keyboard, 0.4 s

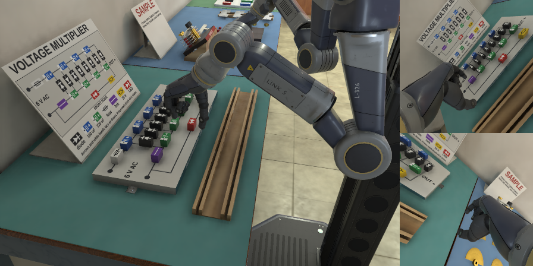R 144 448 1210, 0 100 0, -97 0 24, 29, tips 15 16 124, 15 77 125, 7 44 74, -10 40 66, -21 39 59. L -28 418 666, 0 100 0, 83 0 -55, 42, tips 15 -8 124, 15 -85 126, 6 -43 74, -10 -40 66, -21 -39 60. Base. Camera 583, 0 57 82, 100 0 0

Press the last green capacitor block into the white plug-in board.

esc
